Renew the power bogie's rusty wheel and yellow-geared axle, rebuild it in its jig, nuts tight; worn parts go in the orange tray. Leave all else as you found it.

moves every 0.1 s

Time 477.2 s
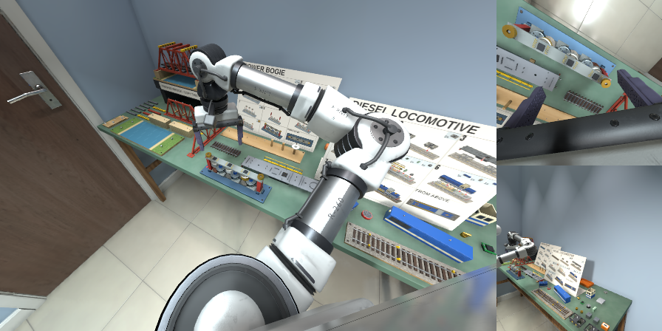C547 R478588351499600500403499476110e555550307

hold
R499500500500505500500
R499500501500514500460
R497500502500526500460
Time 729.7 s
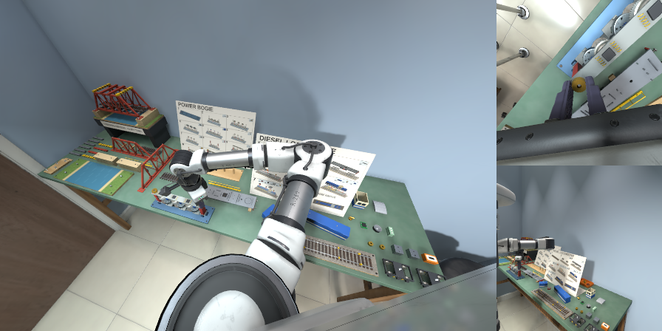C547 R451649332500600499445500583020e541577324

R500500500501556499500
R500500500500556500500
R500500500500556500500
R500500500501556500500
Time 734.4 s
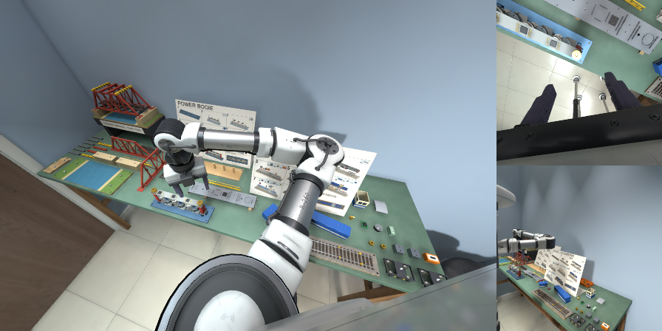C547 R453620328499600500593501536075e544572322

hold
hold
hold
hold
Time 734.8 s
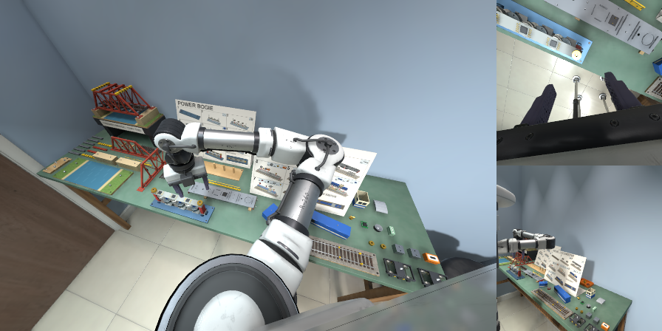C547 R453620328499600500593501536075e544572322

done
